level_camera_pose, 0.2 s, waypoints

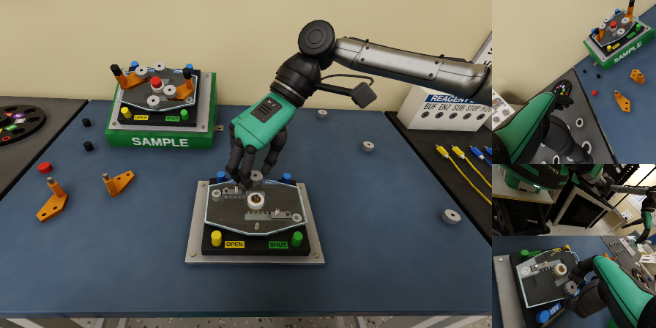R 35 307 300, -2 100 -1, -79 -3 -61, 30, tips 15 24 124, 24 70 126, 6 69 125, -10 40 66, -21 39 60. L -441 224 211, 0 100 0, 10 0 -100, 96, tips 15 12 123, 21 -106 124, 4 -106 125, -13 -107 122, -28 -104 102. Base. Head -16 32. Camera 378, 4 69 73, 100 -6 0
R509577325498600499421497439030t500500500i500500500m500500500r500500500l500500500 L390556303500600500510500400096t500500500i500500500m500500500r500500500l500500500 B500500500 E500500

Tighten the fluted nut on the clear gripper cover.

R509577325498600499420497440022t500504500i499494499m500495500 E499500
